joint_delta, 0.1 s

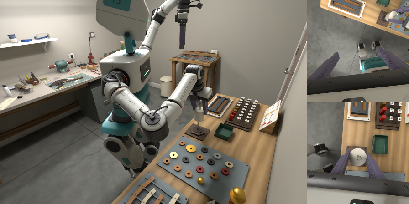R joints 76 42 -63 114 -97 88 9, 457 -94 144, 19 32 -93, 86 -51 0, 51. L joints 160 29 -117 87 148 -107 52, 337 160 439, 0 0 -100, 0 -100 0, 128. Torso joints 336. Base. Camera 389 -832 604, -22 85 -49, 97 22 -5

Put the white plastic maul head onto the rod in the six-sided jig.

R449511475510449455490490 L500500500501500500500500 B500500500
